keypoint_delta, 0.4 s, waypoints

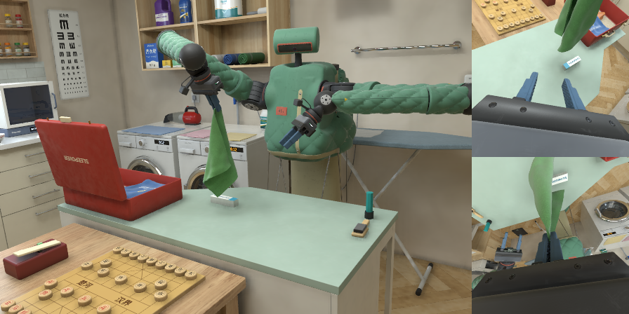R -77 174 1456, 31 87 39, -78 0 63, 3. L 164 318 1455, -74 66 -12, -16 1 99, 49. Base. Camera 1375, -1 24 97, 100 5 0

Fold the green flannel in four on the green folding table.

R487501487516499474530500475 L486506504494497475511497479 B500500500
